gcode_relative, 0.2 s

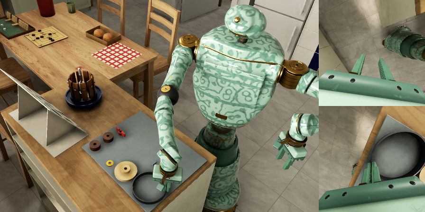R 623 -90 28, 0 0 -100, 31 -95 0, 2. L 382 301 149, 1 -1 -100, -81 -59 0, 40. Base. Camera 1224 116 1033, -69 -29 -66, -42 91 4

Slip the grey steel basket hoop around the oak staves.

T1 G91 G1 X0.5 Y0.1 Z5.6 A0.0 B0.0 C0.0 S0.0
